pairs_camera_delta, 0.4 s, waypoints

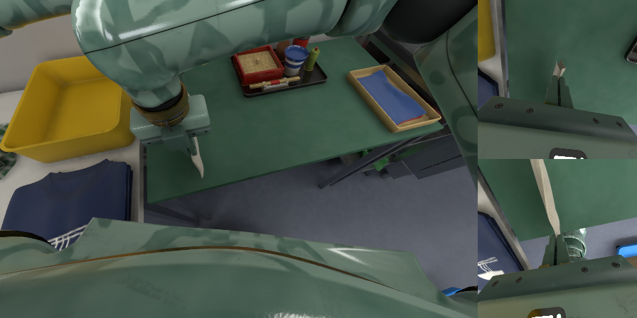R -105 -19 343, 0 44 90, 97 -23 12, 2. L -154 -186 424, 0 45 90, 96 -25 12, 2. Base. Head 6 64. Camera 439, 0 -44 -90

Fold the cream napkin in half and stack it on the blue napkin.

R: rotation rx=+0.4 ry=-0.2 rz=-0.4 grip=-1 | L: position x=-1 y=+0 z=+1 rotation rx=+0.0 ry=+0.2 rz=-0.1 grip=-1 | base forward=+5 left=-13 turn_left=+0.0 | head pan=+0.0 tilt=-0.1
